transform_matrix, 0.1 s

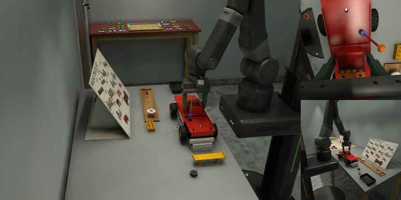R 336 24 125, 0 0 -100, 100 1 0, 72. Base. Camera 673 1165 776, -11 -88 -47, -99 13 0
matrix: -0.006 1.000 -0.002 0.336 1.000 0.006 0.003 0.024 0.003 -0.001 -1.000 0.125; gripper: 0.072
base: 0.000 0.000 0.000

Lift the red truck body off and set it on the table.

matrix: -0.006 1.000 -0.001 0.336 1.000 0.006 0.003 0.025 0.003 -0.001 -1.000 0.121; gripper: 0.043
